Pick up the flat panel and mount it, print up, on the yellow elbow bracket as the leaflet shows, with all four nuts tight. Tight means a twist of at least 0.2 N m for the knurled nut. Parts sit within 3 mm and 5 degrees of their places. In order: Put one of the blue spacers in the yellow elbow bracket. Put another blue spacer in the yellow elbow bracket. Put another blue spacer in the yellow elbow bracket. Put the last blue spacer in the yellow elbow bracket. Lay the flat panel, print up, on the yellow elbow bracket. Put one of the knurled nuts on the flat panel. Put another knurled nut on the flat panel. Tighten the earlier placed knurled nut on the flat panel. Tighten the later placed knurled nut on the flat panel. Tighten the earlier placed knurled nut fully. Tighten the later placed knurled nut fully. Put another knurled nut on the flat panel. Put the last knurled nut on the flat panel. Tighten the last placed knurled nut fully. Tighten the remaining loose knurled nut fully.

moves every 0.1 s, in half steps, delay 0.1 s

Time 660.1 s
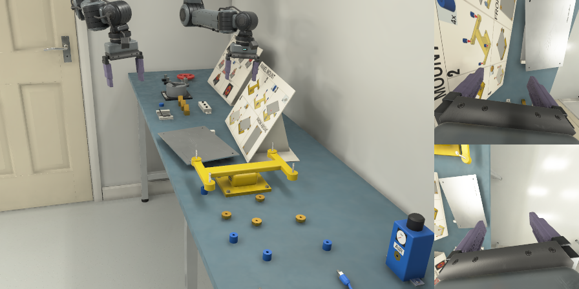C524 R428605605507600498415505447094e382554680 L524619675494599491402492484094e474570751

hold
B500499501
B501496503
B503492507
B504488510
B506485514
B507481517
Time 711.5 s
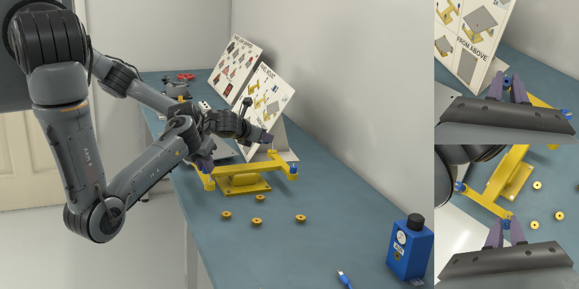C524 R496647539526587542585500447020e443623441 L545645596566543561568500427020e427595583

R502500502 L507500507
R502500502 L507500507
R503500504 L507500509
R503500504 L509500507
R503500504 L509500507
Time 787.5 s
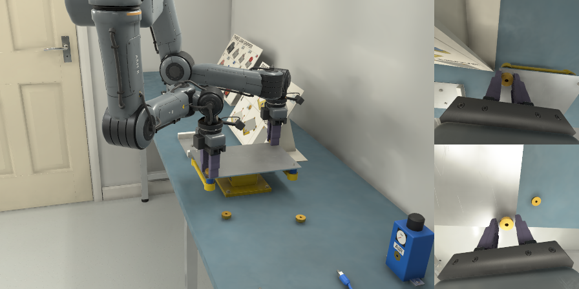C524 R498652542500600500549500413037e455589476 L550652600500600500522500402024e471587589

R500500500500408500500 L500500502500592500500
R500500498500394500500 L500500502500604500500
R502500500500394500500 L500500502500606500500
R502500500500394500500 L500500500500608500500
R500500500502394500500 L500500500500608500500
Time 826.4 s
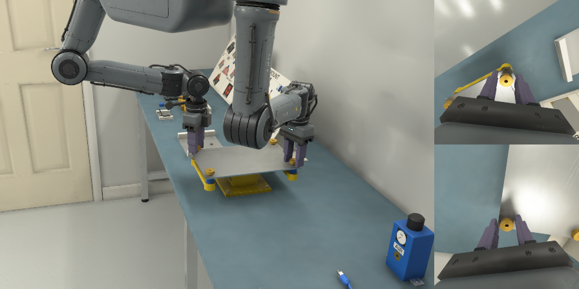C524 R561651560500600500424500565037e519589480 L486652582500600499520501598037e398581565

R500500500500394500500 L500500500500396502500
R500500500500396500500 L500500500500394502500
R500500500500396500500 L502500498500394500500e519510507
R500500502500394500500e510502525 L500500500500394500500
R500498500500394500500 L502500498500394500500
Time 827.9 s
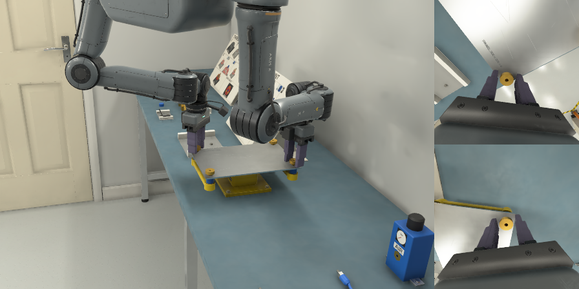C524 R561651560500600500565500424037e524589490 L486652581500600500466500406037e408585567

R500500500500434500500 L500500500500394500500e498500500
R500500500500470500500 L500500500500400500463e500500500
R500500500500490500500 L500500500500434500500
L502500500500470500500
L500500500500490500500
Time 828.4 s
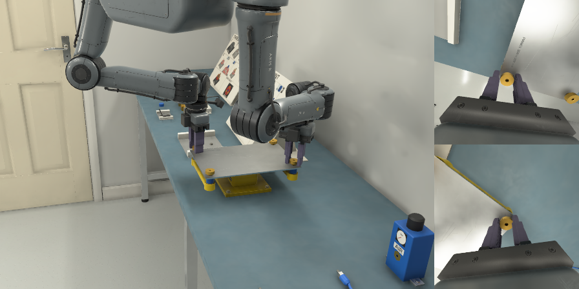C524 R561651560500600500591500459026e524589490 L486652581500600500546500411024e409585567

hold
hold
hold
hold
R500500500500546500500 L500500500500546500500
R500500500500590500500 L500500502500592500500
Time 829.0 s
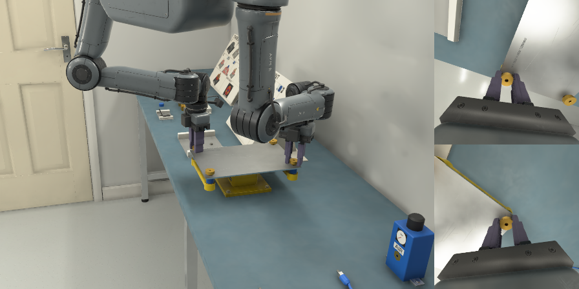C524 R561651560500600500584500445026e524589490 L486652581500600500534500406024e408585566

R500500500500602500500 L500500502500606500500
R502500500500604500500 L500500500500608500500
R502500500500604500500 L500500500500606500500
R502500500500604500500 L500500500500606500500
R502500500500604500500 L500500500500608500500
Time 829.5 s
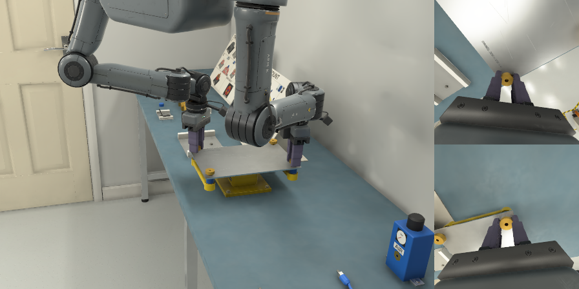C524 R561651561500600500509500400026e521590485 L486652581500600500446500416024e403583567

R502500498500604500500 L500500500500608500500
R502500498500604500500 L500500500500608500500
R502500498500602500500 L500500500500608500500
R502500498500602500500 L500500500500606500500
R502500498500604500500 L500500500500606500500
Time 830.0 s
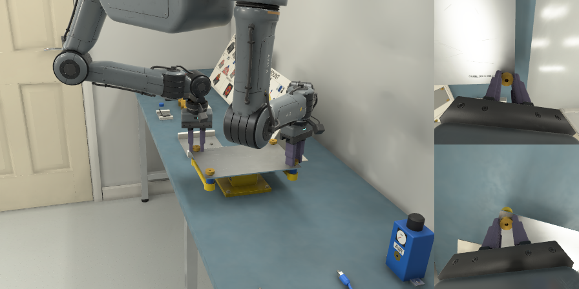C524 R561651561500600500415500447026e520589481 L486652581500600500401500513024e399581567

R501500496500604500500 L498500500500608500500
R499500496500602500500 L498500500500608500500
R499500496500602500500 L498500500500606500500
R499500496498604502500 L498500500500606500500
R499500496498604502500 L498500500500608500500
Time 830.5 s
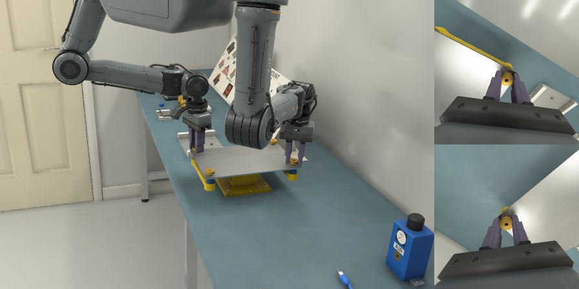C524 R561652561500600500410500544026e520589480 L486652581500600500460500592024e399581567

R499500496500602500500 L498500500500608500500
R497500496500602500500 L498500500500608500500
R497500496498604502500 L498500500500606500500
R497500496498604502500e509500521 L498500500500606500500e523510503
R498500498500602502500 L498500500500608500500
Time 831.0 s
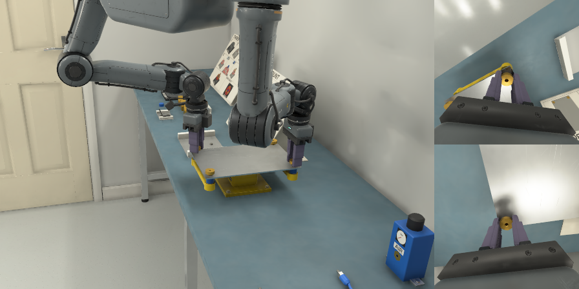C524 R561652561500600500479500598026e522589482 L486652581500600500550500587024e401582567

R498500498500602500500 L498500502500608500500
R498500498500604500500 L498500502500606500500
R498500498500604502500 L498500502500606500500
R498500498500602502500 L498500502502608500500e512504514
R498500500500602500500e504500512 L498500502502608500500e500500512
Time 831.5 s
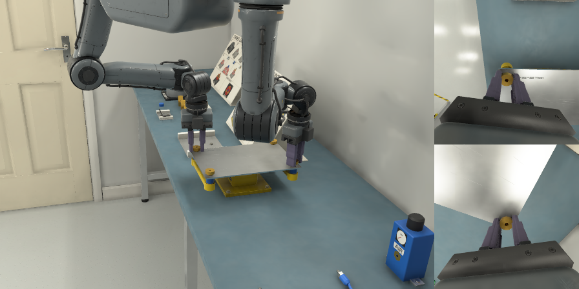C524 R561652560500600500578500562026e524589489 L486652581500600499600500492024e408585569

R498502500500602500500e501500504 L498500502502608500500e497498509
R498502500500604500500e500500500 L500500502500608500500e497500509
R498502500500604500500e500500498 L500500502500606500500e499500506
R500502500500604500500e500500500 L500500502500606500500e497500507
R500502500500602500500e502502500 L500502502500606500500e497500505
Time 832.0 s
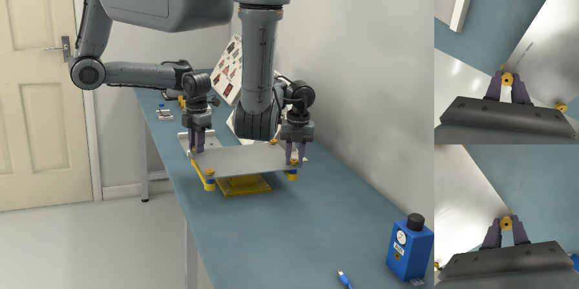C524 R561652560500600500594500467026e524589490 L486652581500600500544500410024e408585569

R500502500500602500500e500502502 L500502500500606500500e499500506
R500502500500596502511e501500506 L500502500500600500513e502502510
R500502500500564502500 L500502500500566500500
R502502500500528500500 L500500500500528500500
R500500500500510500500 L500500500500510498500
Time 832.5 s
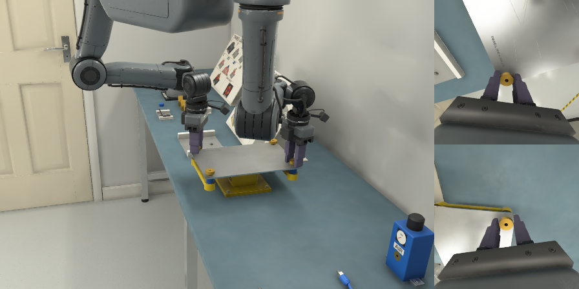C524 R561652560500600500552500414037e525589491 L486652581499600500475500403036e409585569

hold
hold
hold
hold
hold
R500500500500454500500 L500500500500454502500
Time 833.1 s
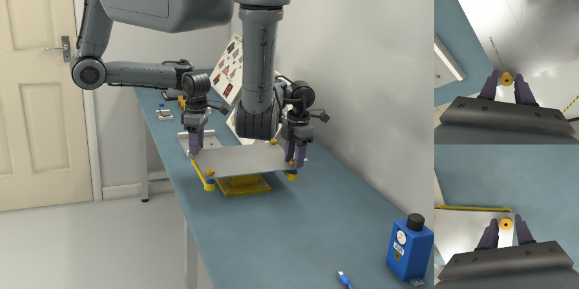C524 R561652560500600500550500413037e525589491 L486652581500600500472500404037e408585571

R500500500500408500500 L500500500500408502500
R500500498500394500500 L500500498500394500500
R500500502502394500500 L500500502502394500500
R500500500502394500500 L500500502502396500500
R500500498500394500500 L500500500500396498500
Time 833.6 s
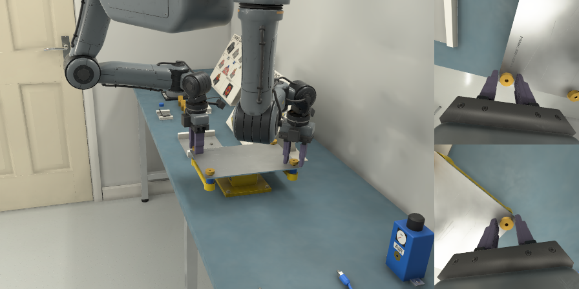C524 R561652561500600500596500472037e523589486 L486652581499600500547500412037e405584567

R502500500500394500500 L500498498500394498500
R500500502502394500500 L500498500500394500500
R500500500502396500500 L500500502500396500500
R500500500500394500500 L500500500502396500500
R500500502500394500500 L500500500502394502500
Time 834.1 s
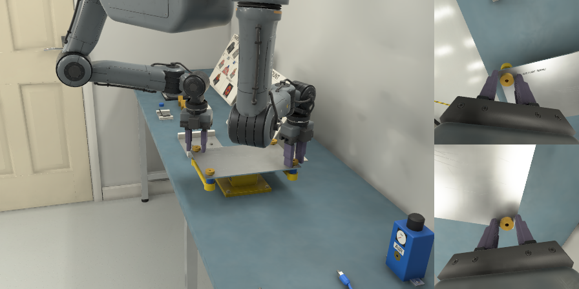C524 R561652560500600500573500568037e521589481 L486652581500600499600500495037e400581565

R500500500500394500500 L500500502500394500500
R500500498500394500500 L500500500500394500500
R500500500500394502500 L500500498500394500500
R500500502500394502500 L500500502500394500500
R500500500500396500500 L500500502500396500500
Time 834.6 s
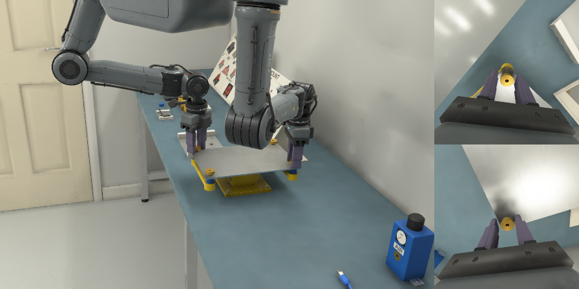C524 R561652560500600500478500598037e520589480 L486652581500600500555500583037e398581566

R500500498500396500500 L500500498500396500500
R500500500500394500500 L500500500500396502500
R500500502500394500500 L500500502500394502500e518508509
R500500502500394500500 L502500500502394500500
R500500500500396500500e507500521 L500500498500396500500
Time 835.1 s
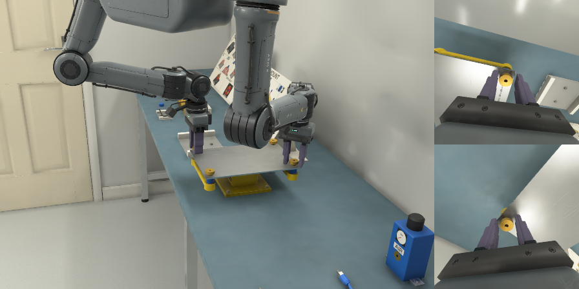C524 R561652561500600500402500521037e520589482 L486652582500600500448500585037e401582567

R498500500500394500500 L498500500500394500500
R502498500500394500500 L502500502500394500500
R502500500498394500500 L500500500500396502500
R500500500500394500500 L500500500500396502500
R498500500500394502500 L500500502500394500500e518506497
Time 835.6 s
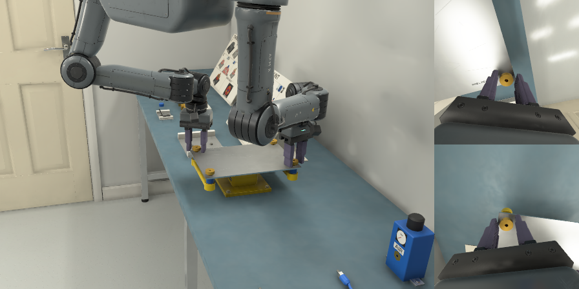C524 R561652560501600500432500426037e524589488 L486652581500600500400500500037e407584567

R500500500498396500500e504500514 L500502498500394500500e507502495
R500500500500394500500e500500500 L498502500500394502500e502500502
R498500500500394500500e500500498 L500500500500394500500e498500502
R500500500500394500500e500500500 L500500500500396500500e498500502
R500500500500394500500e500500500 L498500500500396500500e500500502
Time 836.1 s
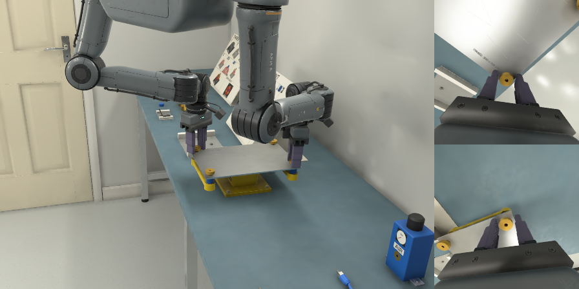C524 R561652560500600500518500402037e525589489 L486652581500600500441500419037e408585566

R500500500500402500463e500500498 L500500502500394500500e502500500
R500500500500434500500 L502500500500392500500e500500500
R500500500500470500500 L500500500500400500463e498500500
R500500500500490500500 L500500500500436500500
R500500500 L500500500500470500500
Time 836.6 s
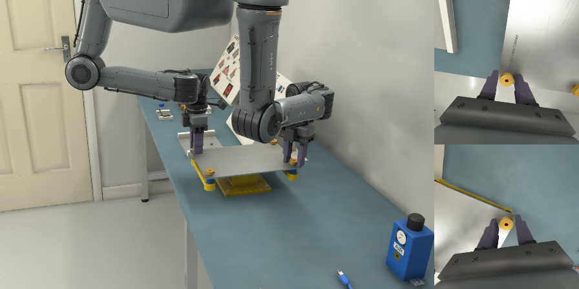C524 R561652561500600500579500438037e525589490 L486652582500600500536500407037e408585566

hold
L500500500
hold
hold
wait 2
R500500500500546500500 L500500502500546500500
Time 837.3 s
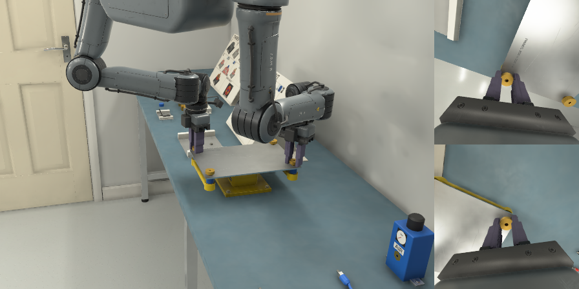C524 R561652560500600500579500439024e525589490 L486652581500600500548500413024e409585565

R500500500500592500500 L500500502500590500500
R502500500500604500500 L500500502500604500500
R502500500500606500500 L500500502500608500500
R502500500500606500500 L500500500500606500500
R502500498500606500500 L500500500500606500500
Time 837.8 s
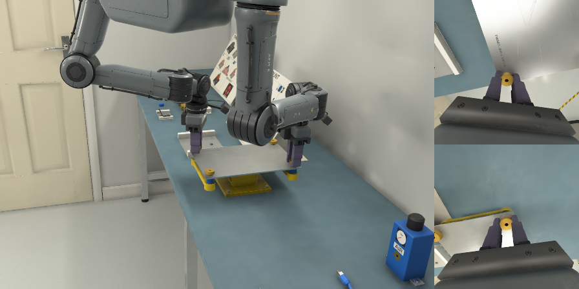C524 R561652561500600500516500401024e522590486 L486652581500600500475500403024e404583567

R502500498500606500500 L500500500500608500500
R502500498500606500500 L500500500500608500500
R502500498500604500500 L500500500500608500500
R502500498500604500500 L500500500500606498500
R502500498500606500500 L500500500500606498500
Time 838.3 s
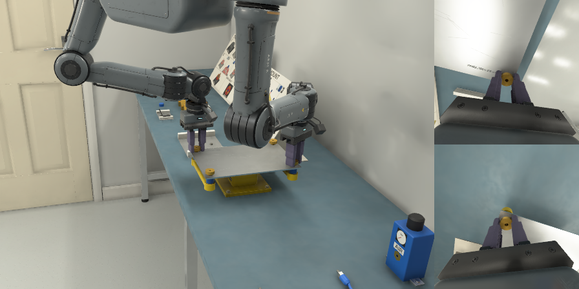C524 R561652561500600500424500435024e520589482 L486652581499600500404499471024e400582567

R501500496500604500500 L500500500500606500500
R499500496500604500500 L500500500500608500500
R499500496500606500500 L498500500500608500500
R499500496500606500500 L498500500500606500500
R499500496500604500500 L498500500500606500500
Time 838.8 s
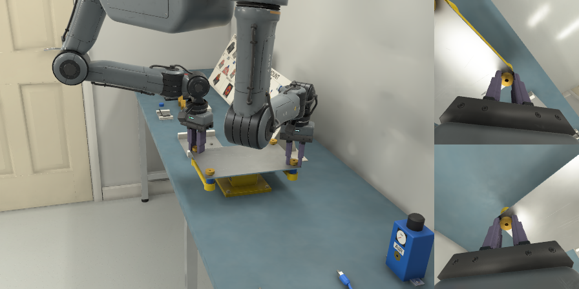C524 R561652561500600500405500531024e520589480 L486652581500600500426500567024e399581566

R499500496500604502500 L498500500500608500500
R497500496500606502500 L498500500500606500500
R497500496500604500500 L498500500500606500500
R498500498500604502500 L498500500500608500500e519508507
R498500498500606502500 L498500500500606500500
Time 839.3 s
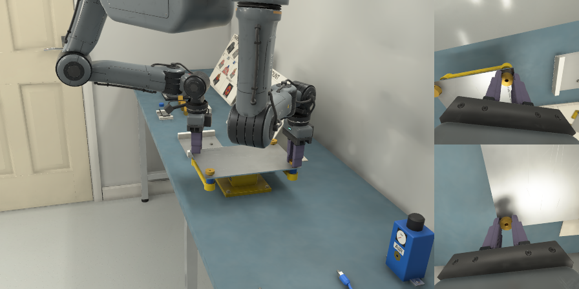C524 R561652561501600501487500599024e521589482 L486652581500600500529500596024e402582567

R498500498500606502500 L498500500500606500500
R498500498500604502500 L498500502500608500500
R498500498500604502500e511500531 L498500502500608500500
R498502500500604500500 L498500502500606500500
R498502500500606502500e503498522 L498500502500606500500e507502519
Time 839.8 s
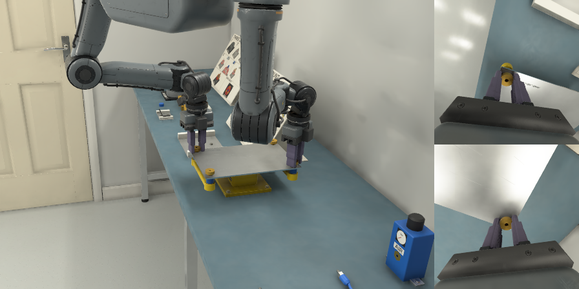C524 R561652560500600500578500562024e524590489 L486652581500600499597500524024e408585569

R498502500500604502500e497498507 L498500502502606500500e494498515
R498502500500604500500e500500500 L498500502500608500500e495498509
R498502500500604500500e500500500 L500500502500606500500e499500506
R500502500500606500500e500500502 L500500502500606500500e499500506
R500502500500606502500e500502502 L500500502500606500500e498500502
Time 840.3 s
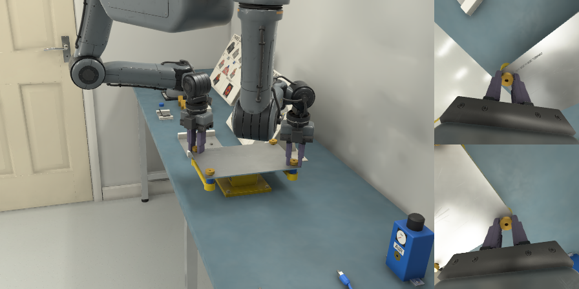C524 R561652560500600500594500466024e524589490 L486652581500600500571500429024e408585571

R500502500500598502513e500500502 L500500502500606500500e498500502
R500502500500564500500 L500500502500606500500e498500502
R500502500500528500500 L500500502500600500513e501500506
R502502500500510500500 L500500500500566500500
L500500500500528500500
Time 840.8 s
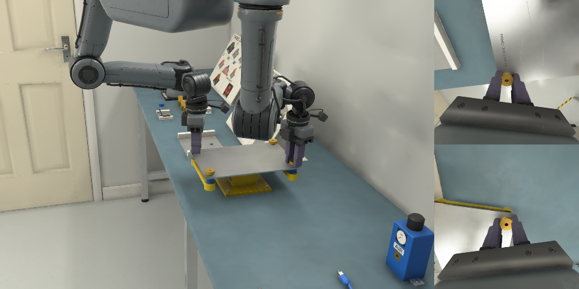C524 R561652561500600500556500417027e523589491 L486652581500600500482500402024e408585572

L500500500500510500500
R498498500
hold
hold
hold
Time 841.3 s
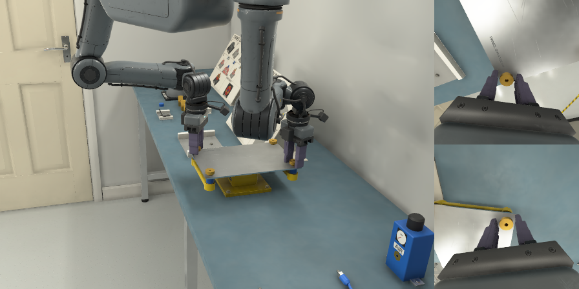C524 R561652560500600500556500417037e523589491 L486652581500600500474500403037e408585572

hold
R500500500500454500500 L500500500500456500500
R500500500500406500500 L500500500500412500500
R500502498500394500500 L500502498500402500500
R500500500500394500500 L502500500500400498500
R500498502500394500500 L500498502500400498500
